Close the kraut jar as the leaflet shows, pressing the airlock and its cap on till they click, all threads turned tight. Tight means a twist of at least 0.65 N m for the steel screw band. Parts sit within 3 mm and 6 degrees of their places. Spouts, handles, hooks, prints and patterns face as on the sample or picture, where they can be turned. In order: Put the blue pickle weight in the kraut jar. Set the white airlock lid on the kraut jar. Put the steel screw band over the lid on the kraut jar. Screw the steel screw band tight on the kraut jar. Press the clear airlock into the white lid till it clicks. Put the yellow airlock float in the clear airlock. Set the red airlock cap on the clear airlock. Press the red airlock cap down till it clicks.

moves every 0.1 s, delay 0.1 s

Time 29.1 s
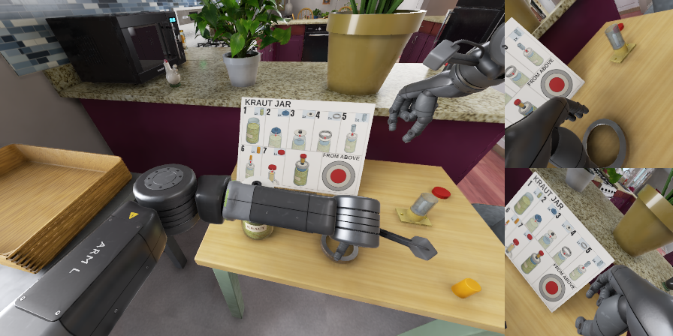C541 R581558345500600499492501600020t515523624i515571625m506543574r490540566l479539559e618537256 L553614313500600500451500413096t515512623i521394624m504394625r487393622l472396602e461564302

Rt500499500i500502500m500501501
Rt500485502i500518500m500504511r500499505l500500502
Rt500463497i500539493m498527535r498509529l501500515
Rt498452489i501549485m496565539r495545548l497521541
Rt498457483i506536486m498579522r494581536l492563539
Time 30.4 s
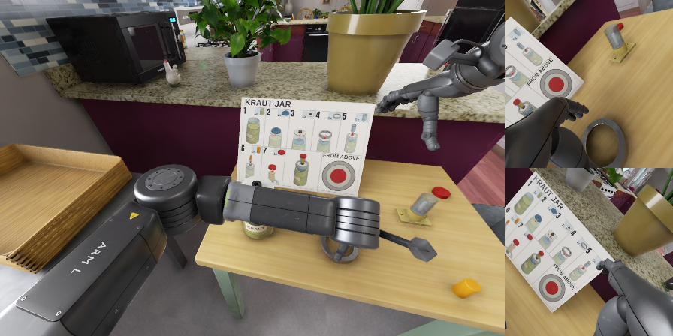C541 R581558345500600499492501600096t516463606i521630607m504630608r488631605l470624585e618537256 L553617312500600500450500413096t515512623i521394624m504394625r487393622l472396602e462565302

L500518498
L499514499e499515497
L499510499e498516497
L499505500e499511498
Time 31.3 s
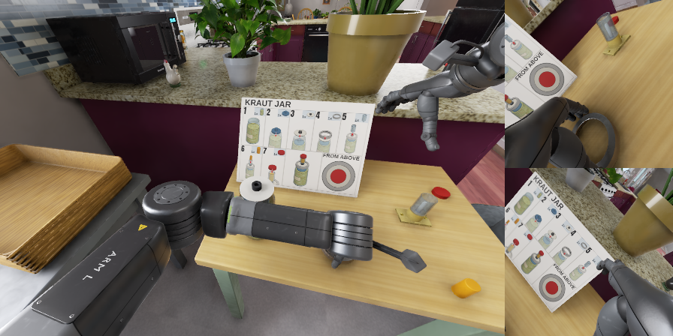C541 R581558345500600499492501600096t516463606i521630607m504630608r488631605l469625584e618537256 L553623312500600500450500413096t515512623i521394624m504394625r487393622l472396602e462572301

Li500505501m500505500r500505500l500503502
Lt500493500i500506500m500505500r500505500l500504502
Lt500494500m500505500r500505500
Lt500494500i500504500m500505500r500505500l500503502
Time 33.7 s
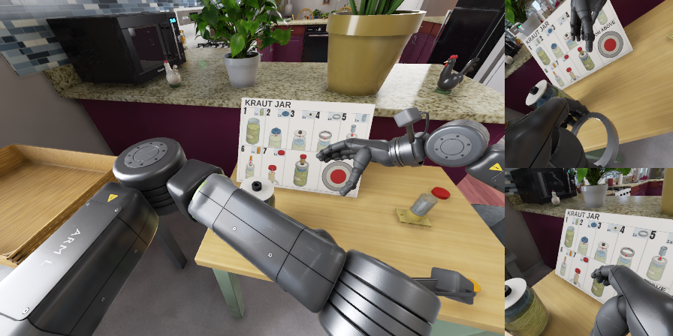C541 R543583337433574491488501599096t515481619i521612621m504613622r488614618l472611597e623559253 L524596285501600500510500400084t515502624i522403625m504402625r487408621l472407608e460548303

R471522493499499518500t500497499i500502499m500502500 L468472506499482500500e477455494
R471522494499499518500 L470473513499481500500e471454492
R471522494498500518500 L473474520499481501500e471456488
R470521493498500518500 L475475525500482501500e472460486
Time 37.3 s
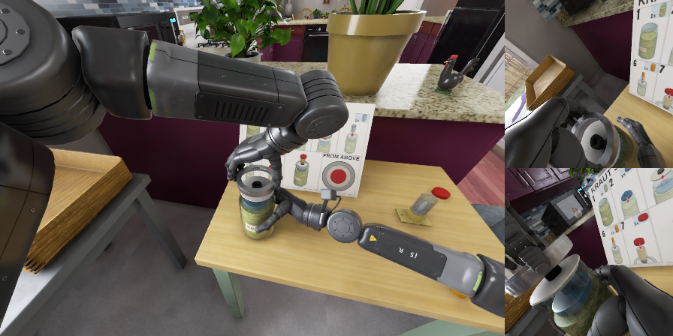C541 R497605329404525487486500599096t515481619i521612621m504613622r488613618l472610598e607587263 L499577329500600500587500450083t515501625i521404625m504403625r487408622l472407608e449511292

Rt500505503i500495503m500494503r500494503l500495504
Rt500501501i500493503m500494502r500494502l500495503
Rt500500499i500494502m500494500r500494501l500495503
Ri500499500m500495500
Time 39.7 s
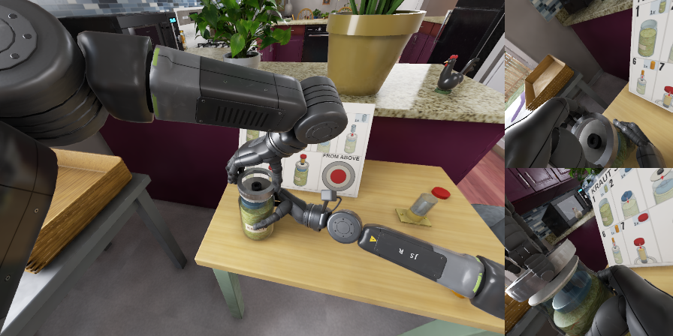C541 R497605329404525487486499599091t515492623i521601626m504593626r488594622l473593608e607587263 L499580329500600500587500450083t515501624i521404625m504403625r487408622l472407608e449512293

L500510499
L500508499
L500507499
L500505499500511500500
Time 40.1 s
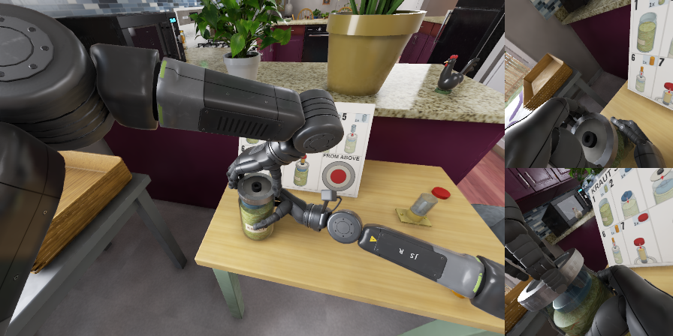C541 R497605329404525487486499599091t515491623i521601626m504593626r488594622l473593608e607587262 L499583329500600500587500451083t514501624i521404625m503402625r487408622l472407608e450514294

L500502498499530499500e479494498
L500502498499544499500
L499501498500549499500e458497497
R499499500t499536501i499477503 L499500498500550499500
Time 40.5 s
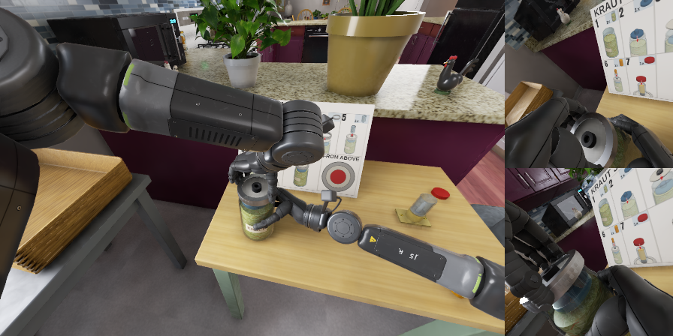C541 R497605329404525487487499599091t515492623i521601626m504593626r488594622l473593608e607588263 L500584329500600500549500413083t514501624i521404625m503403625r487408622l472407608e438512293

R499495500 L499499499500550499500e451505495
R499491500 L499498499500549499500
R499486499 L499497498500549499500
R499485499 L499497498500548500500e459517494
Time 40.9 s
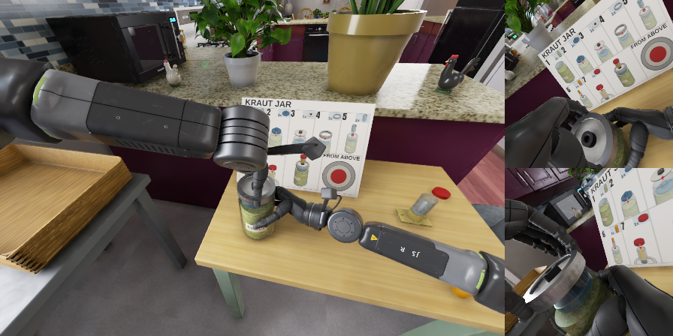C541 R497603329404525487487501599089t513492623i519599626m503594626r487595622l472594607e608583264 L500583328500600500478500402083t514501624i521404625m503403625r487408622l472407608e417517290

R499488499t503541500i501481503m501485498r501495500l501500500 L499499499500546500500
L500501499500544500500
L499501500500543500500
Rl501498501 L499501499500541500500
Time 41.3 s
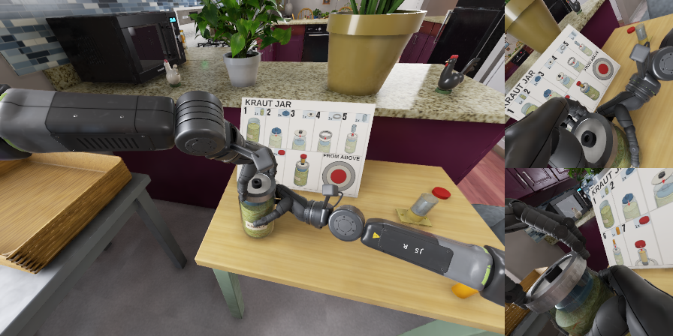C541 R497602329404525487487501599090t513494623i518601625m503595625r486596622l472594607e608581264 L499581328500600500423500436083t515502624i521404625m503403625r487409622l472407608e405525289

L500501499499542500500e495546513
L500500499499544500500e505554518
L499501500499546500500
L499500499500548500500t500459497i498523501m502512500r502506500l500501500
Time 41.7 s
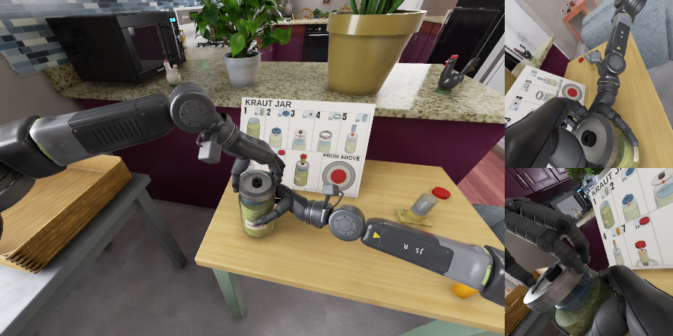C541 R497602329404525487487501599090t513494623i518601625m503595625r486596622l472594607e608581264 L499581328500600500400500493083t516502624i521404625m503403625r487409622l472407608e406543295

L500499498499536500500t499481501i499511501m501506500r501503500l500500501
L501500498499517500500t499500500i499500500m499500500r500499500
Lt499501500i500499500m500499500l500499500
Lt498501500i500498500m500498500r500497500l500497499
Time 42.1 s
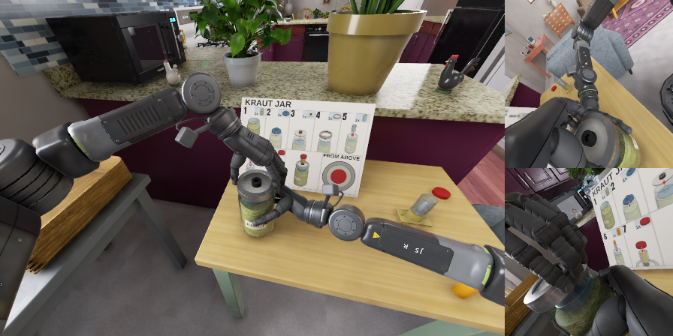C541 R497602329404525487487501599090t513494623i518601625m503595625r486596622l472594607e608581264 L499581328501600500403501525087t517505624i521403625m503403625r487408622l472407608e411547298

Lt498500500i500498500m500497500r500497500l500497499
Lt498502500i500496500m500495500r500495500l500496498
Lt498507499i500494500m500492500r500487500l500491495
Lt497508498i500494499m501494500l500490495
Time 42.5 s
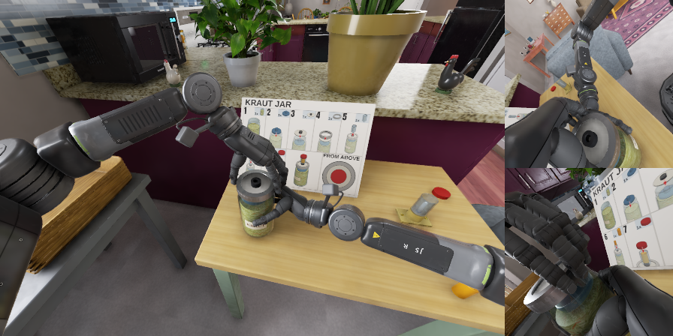C541 R497601329404525487486500599090t513494623i519601625m503595625r486596622l472594607e608581264 L499581328500600500403500525096t516509623i521398625m503397626r487402622l472402606e411547298

hold
Lt499501500r501497500l500497499
Lt500499501
Lt501498501
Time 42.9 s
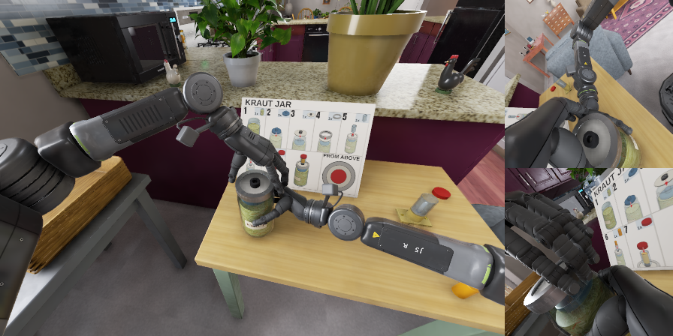C541 R496601329404525487486500599090t512494623i519601625m503595625r486597622l472595607e608581265 L499581328500600500403500525096t514514622i521395624m504394625r487393622l472395602e411547298

hold
hold
hold
L499500498501493500500
R500498499501500501500 L498501498501483501500
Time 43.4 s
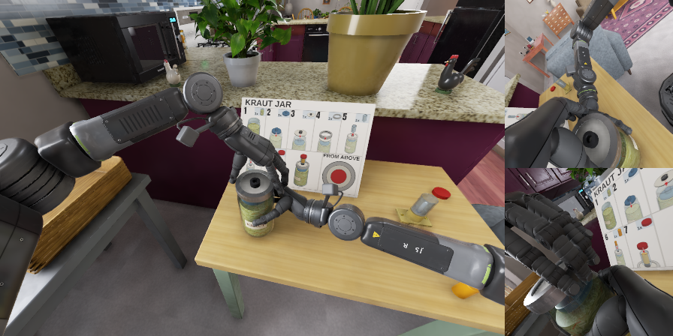C541 R496601329404525487486500599090t512494623i519601625m503595625r486597622l472595607e608581264 L499581328500600500402500522096t515513623i521395624m504394625r488393622l472396603e410547297

R499498499501500502500 L499500498501470501500
R499498499500500502500 L501500498501460500500e481477487
R500497500 L501500498501456499500
R500497500501500501500t505539500l500497501 L501500498501456499500
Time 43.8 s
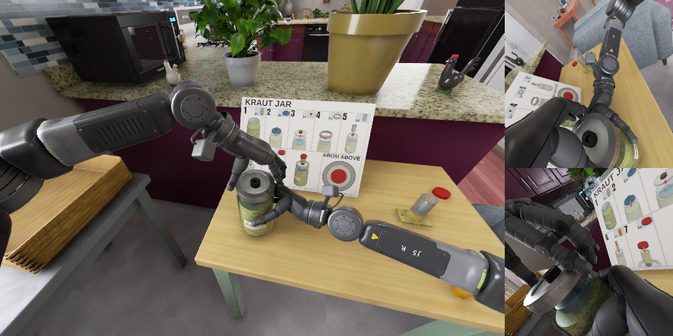C541 R496601329403522487486499599090t512494623i519601625m503595625r486597622l472595607e607585263 L499581328499600501405499470096t515513623i521395624m504394625r488393622l472396603e404538293

L502500498500457499500e502474494
L502500498500456499500
Ri500478503l500499500 L502499499501455499500e520471500
L502500500501452499500
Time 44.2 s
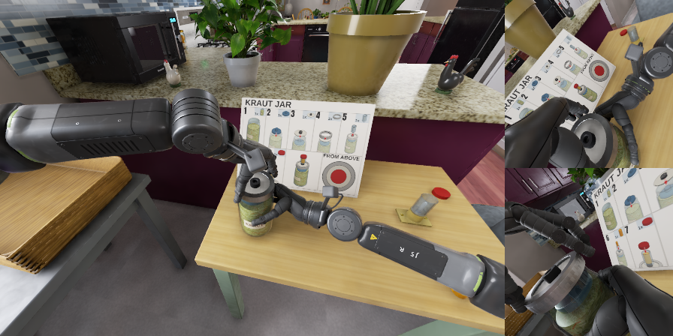C541 R496601329403522487486498599089t512494623i519601625m502595625r486597622l472595607e607587262 L499581328499600501442500419096t515513623i521395624m504394625r488393622l472396603e407528291

L501500500500449500500e539474506
L501501500500446500500
L501500500501444499500e553482507
L501500500501443499500
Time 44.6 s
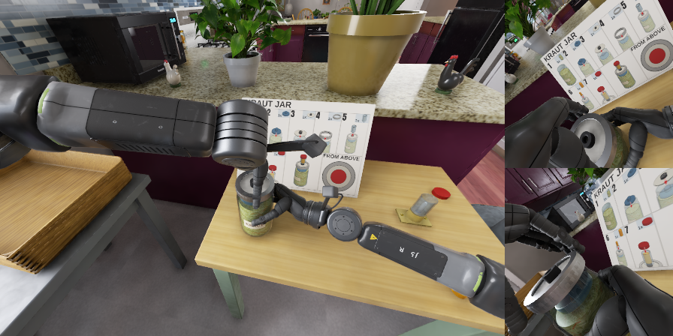C541 R496601329403522487486498599089t512494623i519599626m502595625r486597622l472595607e606587262 L499581328499600501515501401096t515513623i521395624m504394625r488393622l472396603e425519294

R501498499 L500500500500444500500
L500501500499444500500e551502505
Re502492503 L500501499499444500500e549496498
L500501498500456500500e539490493
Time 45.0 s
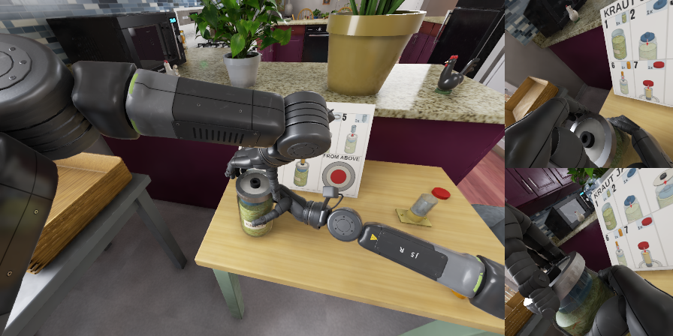C541 R496601329403522487486498599089t512494623i519599626m502595625r486597622l472595607e607587263 L499581329499600501582501443096t515513623i521395624m504394625r488393622l472396603e446517296

L500500498501478500500
Rt507539500i500480503
hold
L500501499500500500500t500495501i500505501m500505500r500505500l500504502
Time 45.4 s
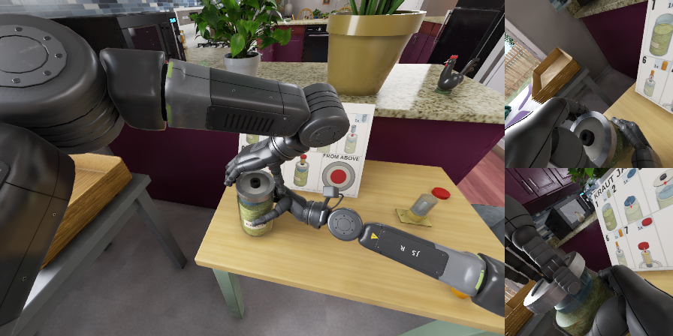C541 R496601329403522487486498599089t512494623i518600625m502595625r486597622l472595607e607586263 L499581329499600502592502461096t515513623i521394624m504394625r488393622l472396603e451515294

hold
Li500499500l500505502
Lt500493501m500499500r500504500l500505502
Lt500493501m500499500r500504500l499505502
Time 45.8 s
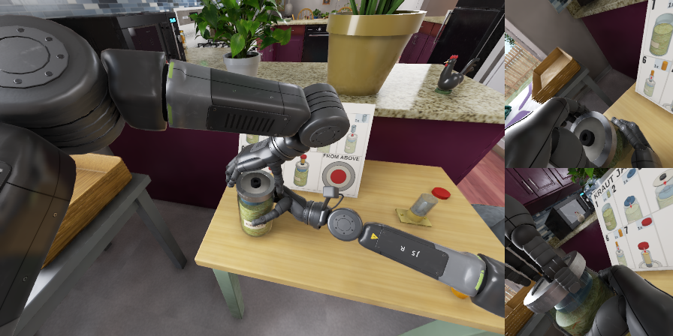C541 R496601329403522487486498599089t513494623i518600625m502595625r486597622l472595607e607587263 L499581329499600501592502461095t515507624i521395624m504397625r488398622l473406607e451516294

Ll499506502
Lt500496500r500504500l499505501
Lt500497500r500504500l500503500
Lt500501500i500504502r500501500l499495498
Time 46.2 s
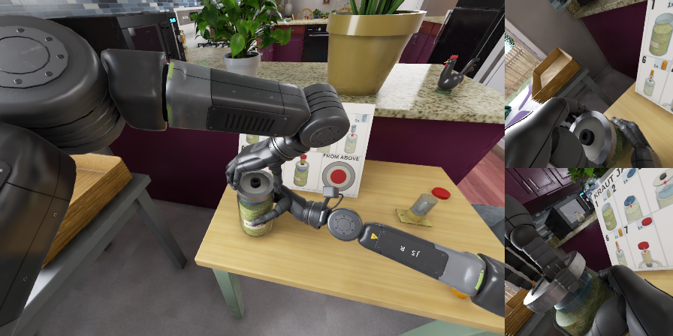C541 R496601329403522487486498599089t513494623i518600625m502595625r486597622l472595607e607586263 L499581329499600501592502461091t516501625i521394624m504396625r488403622l473417611e451516294

Lt500485501i499512503m500505500r500501500l499486495
Lt501467499i499521504m500510501r500503500
Lt502454495i499526504m500513501r500505500l499489496
L500501498499511500500i499524504m500511501
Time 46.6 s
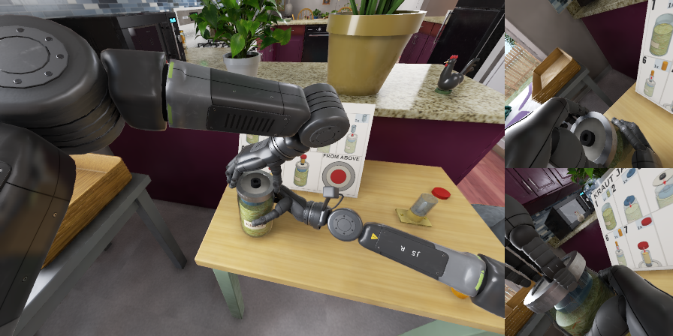C541 R496601329403522487486498599089t513494623i518600625m502595625r486597622l472595607e607587263 L499581329498600502592502461086t515500625i521398625m504399626r488404622l473406607e451516294

L501501498499531500500t503454494i499524503r500502500
Rt505538500m503484498l499499501 L500501497499546499500r501500500e466492497
L500501497499551500500
L499501497499551500500t502456494r500502500e455500497
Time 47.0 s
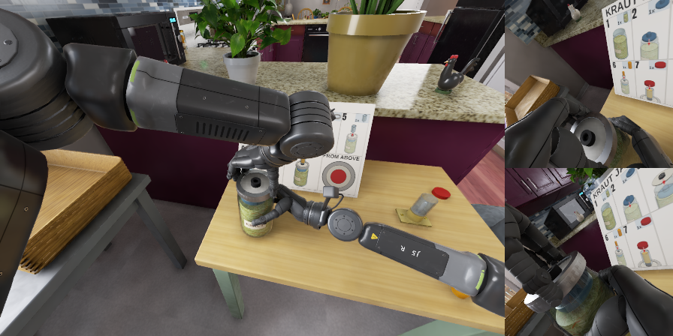C541 R496601329403522487487499599089t513494623i518600625m503595625r486596622l471595607e607586263 L500581329499600501555502417086t516499625i521398625m503399626r488404622l472402606e439513293

Rt504538500l501497501 L499501497499550500500r500504500
L499502497499551500500e451509495
L499503497499551500500r500501500
Rt503538500l500499500 L498502498499550500500m501510500r500499500
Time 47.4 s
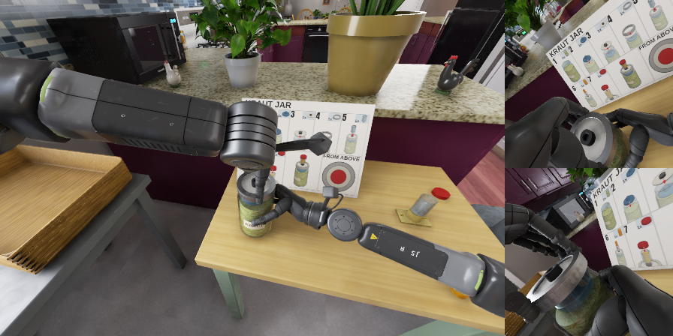C541 R496601329403521487487499599089t513494623i518600625m503595625r486596622l471594607e607587263 L500581328499600501485501401086t516500625i521398625m503400626r487404621l472402606e419517291

L498502498499549501500
L498502499499547501500t501455494r500501500e471521496
L498502499499544500500r500503501
L498501500500542500500
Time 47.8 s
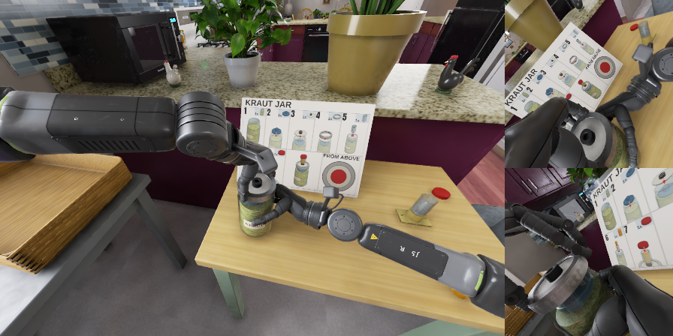C541 R496601329403521487487499599089t512494623i518600625m503595625r486597622l471594607e607587263 L499581327499600501425500434086t515500625i521398625m504400626r487404622l472402606e405526289

L499502500500542500500i500523503r500501500e494539510
L499502500499543501500r501503500e503552516
L498503500498546501500e514548518
L499502500499549501500t501456495i500519503m500509500r500501500
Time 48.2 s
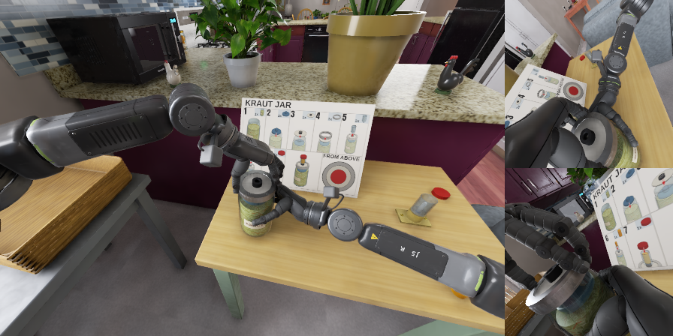C541 R496601329403521487487499599089t512494623i518600625m503595625r486597622l471594607e607587262 L498581328498600502400499491086t516500625i521398625m504400626r488405622l472402606e405544295

L500502500499538500500t500479500i500510502m500504500
L501501499499519500500t499500500i500499500m499500500r499500500
L500501498499505500500t499501500m500499500r500499500l500499500
Lt499501500i500498499m500498500r500497500l500498499
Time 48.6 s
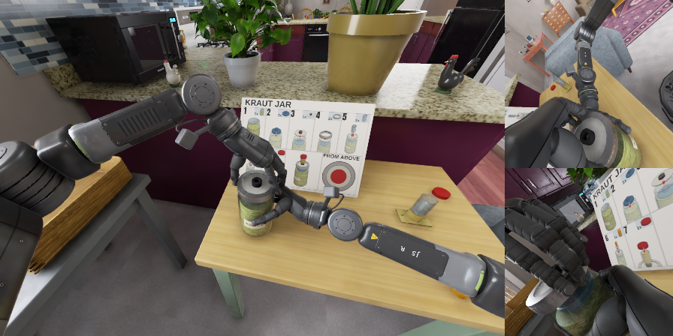C541 R496601329403521487487498599089t512494623i518600625m503595625r486597622l471595607e607587263 L498581328499600502403499526090t516503624i522398625m504400626r487405622l472402606e411548298

Lt499500500m500497500r500496500l500497499
Lt499500501m500497500r500496500l500496498
Lt499506499i500497499m500497500r500493500l500494497
Lt498507498i499495498m500497499r500493500
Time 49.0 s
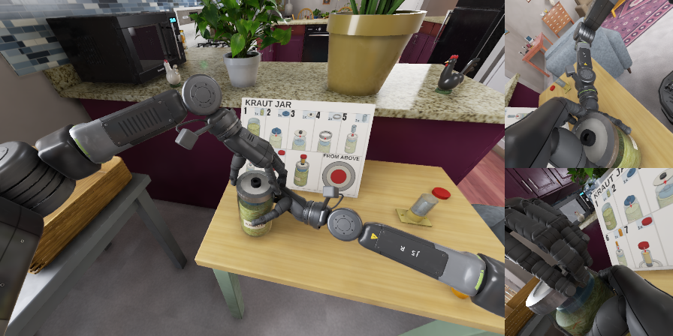C541 R496601329403522487486498599089t512494623i518600625m503595625r486597622l471595607e607586263 L498581328499600501403499525095t516507624i522399626m504396626r487399622l472398604e411548298

Ri501479504m501483499l501498501 Lt499507497i499494498r500494500
Lt499504499i500496498
Lt500501500i500497499
hold
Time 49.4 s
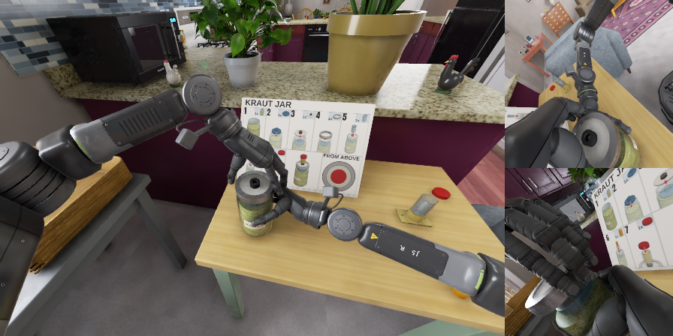C541 R496601329403522487486498599091t511493623i519604625m502595626r486597622l472595607e607586263 L498582328499600501403499525096t515514622i521394624m504394625r487393622l472396603e411548298

Rt506538500m502484498
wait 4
Rt507538500l500499501
hold
hold
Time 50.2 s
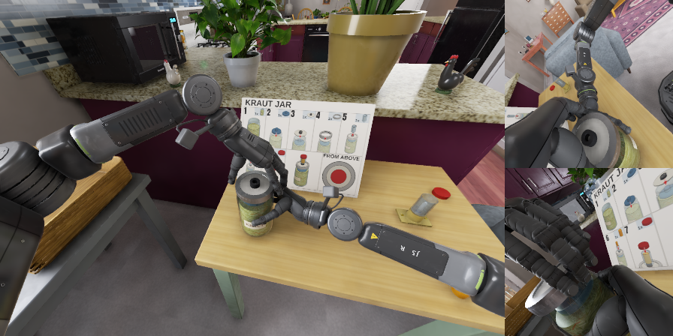C541 R496601329403522487486498599092t512493623i519604625m503595626r486596622l472595607e607586263 L498582328499600501403499525096t515512623i521394624m504394625r487393622l472396603e411548298

Rl500497501
hold
Rt504538500l500499500
hold
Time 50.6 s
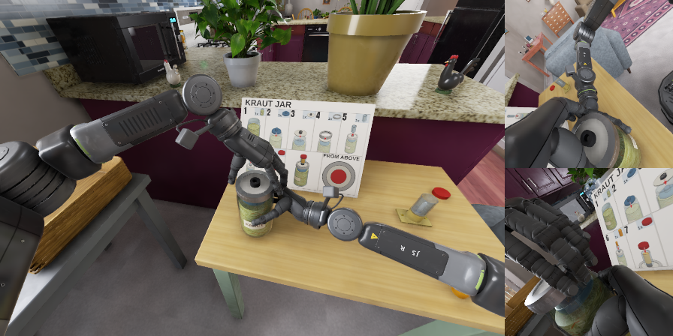C541 R496601329403522487486498599092t515493623i519604625m503594626r486596622l472593608e607586263 L498582328499600501403499525096t515512623i521394624m504394625r487393622l472396603e411548298

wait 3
Rt502539500r502495500l501500500
hold
hold
Ri500474504l500497501
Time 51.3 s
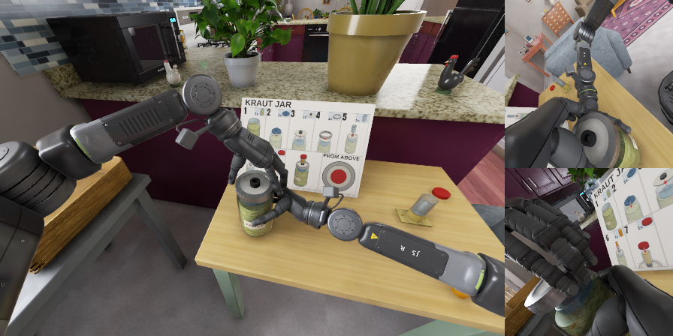C541 R496601329403522487486498599092t513493623i519604625m503594626r487596622l472594607e607586263 L498582328499600501403499525096t515512623i521394624m504394625r487393622l472396603e411548298

hold
hold
Rr501493501l500499500
hold
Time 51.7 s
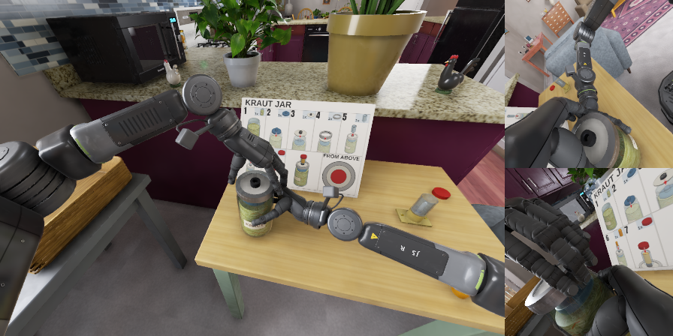C541 R496601329403522487486498599089t513493623i518600626m503594626r487596621l472594607e607586263 L498582328499600501403499525096t515512623i521394624m504394625r487393622l472396603e411548298

L500500499500497500500
L499500498501490499500
L498500497501479499500
R500499499 L499500497500466499500e479485488
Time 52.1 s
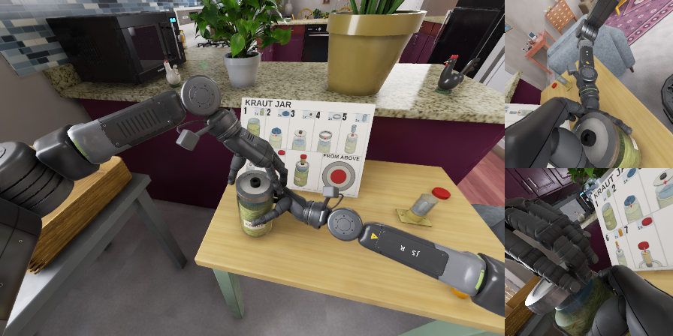C541 R496601329403522487486498599089t513493623i518600626m503594626r487596622l472594607e607586263 L498582328500600501401500515096t515512623i521394624m504394625r487393622l472396603e407547296

R501499499501500500500 L501500498500458499500
L501500498500455499500e489473489
R501498500 L502500498500456499500
L502500499500457499500
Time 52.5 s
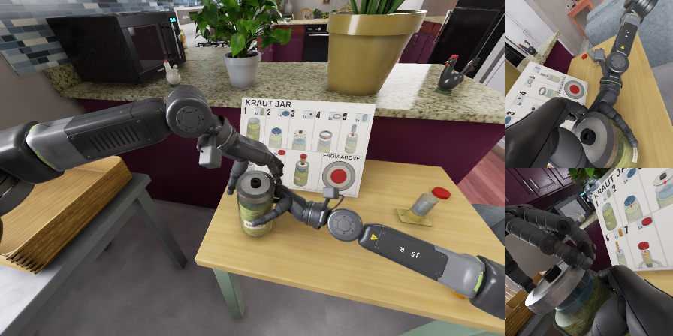C541 R496601329403522487486498599089t513493623i518600626m503594626r487596622l472594607e607588262 L498582327500600501410500457096t515512623i521394624m504394625r487393622l472396603e402537291

L502500499500456499500e515473500
L501500499500455499500
L501499499500451500500
L502501500500446500500e543478510
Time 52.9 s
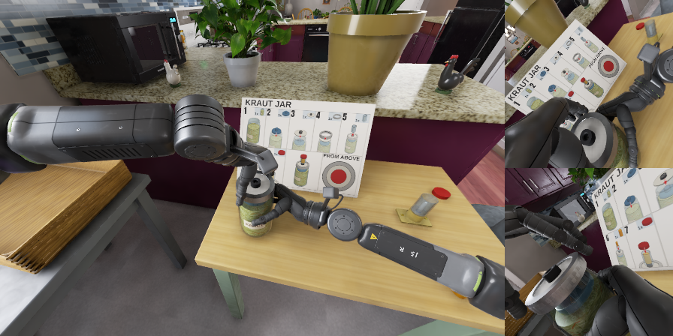C541 R496601329403522487486497599089t513493623i518600626m503594626r487596622l472594607e606588262 L498582328500600501454501411096t515512623i521394624m504394625r487393622l472396603e410528293

Rt502538500r501494500l501499500 L502500501500444499500
L501500500500444499500e553484508
L500500500500444500500
L500500499500443500500e555486501
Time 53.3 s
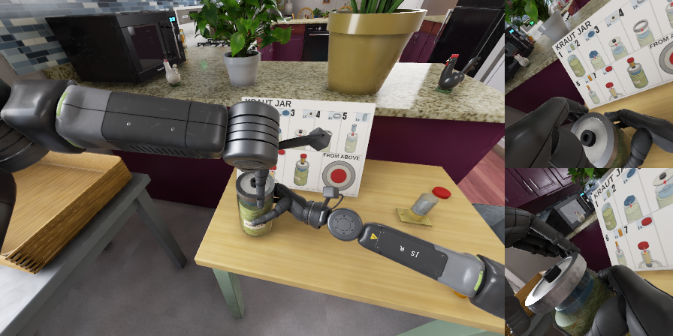C541 R496601329403522487486498599089t513493623i518600626m503594626r487596622l472594607e606588262 L499582328501600501533501405096t515512623i521394624m504394625r487393622l472396603e431521296

L500502499499444500500e552489498
L500500500500446500500e547490495
L500501499500464500500
hold
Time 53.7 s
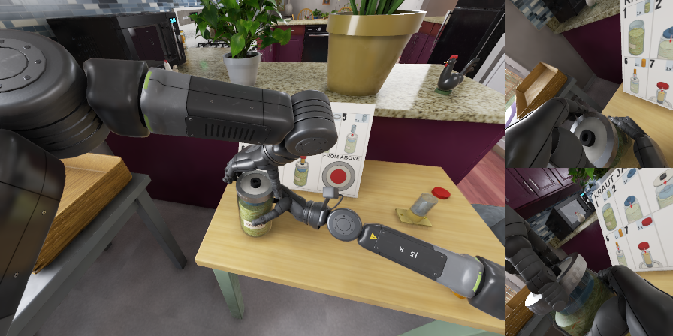C541 R496602329403522487486498599089t513493623i518600626m503594626r487596622l472594607e606588262 L499582329500600502590501456096t515512623i521394624m504394625r487393622l472396603e449517295

hold
L500500499500500500500t500492502i500502501m500502500r500502500l500502501
L500500499t500489501i500505501m500505500r500505500l500504502
Lt500491501m500505500l500504502
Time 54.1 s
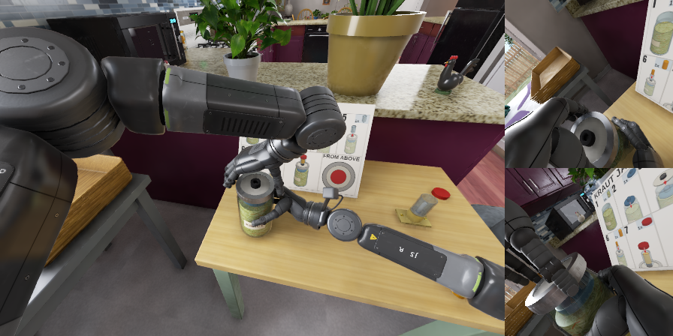C541 R496602329403522487486498599089t513493623i518600626m503594626r487596622l472594607e606588262 L499582329499600502592501461096t515509624i521395625m504395625r487394622l473398604e450517296

Lt500494500i500501500m500505500r500504500l500505502
Lt500500501i500498499m500505500r500504500l499505502
Lm500505500r500504500l499505502
Lt500499500m500505500r500504500l499506501
